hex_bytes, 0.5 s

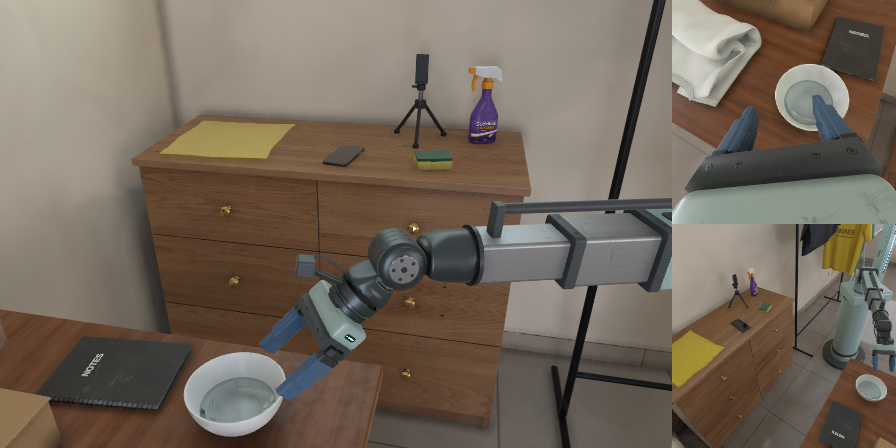R -85 524 589, -73 65 -20, -35 -12 93, 76. Camera 663, -1 46 89, 100 2 0

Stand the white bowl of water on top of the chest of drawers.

7FE7869248008207DB748
